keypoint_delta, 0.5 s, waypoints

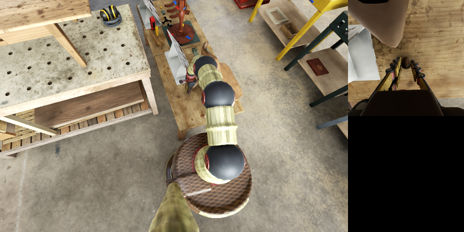R 134 1195 708, 0 100 -1, 31 -1 -95, 28. Base. Camera 1236, 0 93 36, 100 0 0

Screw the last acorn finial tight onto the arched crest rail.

R465357463503499474495500531
